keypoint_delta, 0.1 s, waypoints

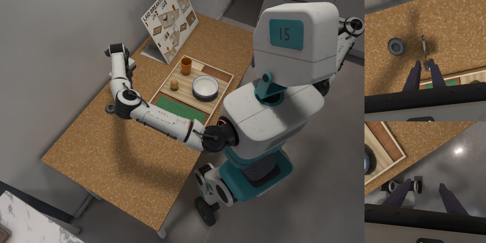R 415 953 896, 0 100 0, 93 0 36, 80. L -253 1022 766, 0 100 0, 56 0 83, 24. Base. Camera 1116, 2 87 50, 100 -2 0

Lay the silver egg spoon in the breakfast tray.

R500501500501500501501499501 L500550500500500500500500500 B500500500
